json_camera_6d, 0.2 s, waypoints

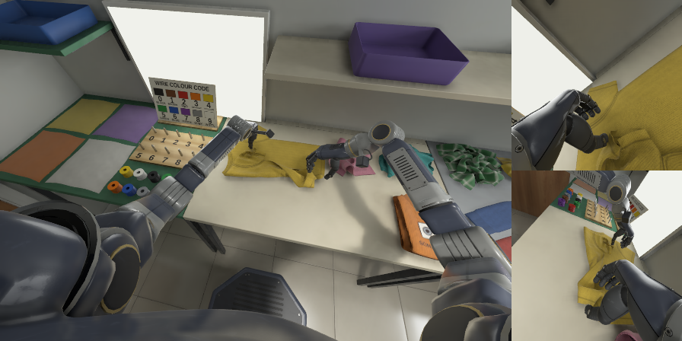R 229 8 675, -9 69 72, -85 -43 30, 46, tips 15 17 124, 21 78 125, 4 78 125, -13 78 122, -27 80 109. L -14 -132 848, 2 50 87, -20 85 -48, 42, tips 15 -18 124, 21 -75 125, 4 -75 125, -12 -76 122, -28 -78 109. Base. Head 11 55. Camera 1411, 0 -57 -82
{"right": {"position": [0.229, 0.008, 0.675], "rotation": [-0.518, 0.587, -0.623, -0.851, -0.428, 0.304], "gripper": 0.046, "thumb": [0.015, 0.017, 0.124], "index": [0.021, 0.078, 0.125], "middle": [0.004, 0.078, 0.125], "ring": [-0.013, 0.078, 0.122], "little": [-0.027, 0.080, 0.109]}, "left": {"position": [-0.014, -0.132, 0.848], "rotation": [0.980, 0.164, -0.114, -0.199, 0.852, -0.484], "gripper": 0.042, "thumb": [0.015, -0.018, 0.124], "index": [0.021, -0.075, 0.125], "middle": [0.004, -0.075, 0.125], "ring": [-0.012, -0.076, 0.122], "little": [-0.028, -0.078, 0.109]}, "base": [0.000, 0.000, 0.000], "head": [0.197, 0.958]}

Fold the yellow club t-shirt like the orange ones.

{"right": {"position": [0.229, 0.007, 0.675], "rotation": [-0.518, 0.587, -0.623, -0.851, -0.428, 0.304], "gripper": 0.046, "thumb": [0.015, 0.017, 0.124], "index": [0.021, 0.077, 0.125], "middle": [0.004, 0.077, 0.125], "ring": [-0.013, 0.077, 0.122], "little": [-0.027, 0.080, 0.109]}, "left": {"position": [-0.017, -0.137, 0.844], "rotation": [0.980, 0.164, -0.113, -0.198, 0.861, -0.468], "gripper": 0.044, "thumb": [0.015, -0.018, 0.124], "index": [0.021, -0.075, 0.125], "middle": [0.004, -0.075, 0.125], "ring": [-0.012, -0.077, 0.122], "little": [-0.028, -0.078, 0.109]}, "base": [0.000, 0.000, 0.000], "head": [0.197, 0.958]}
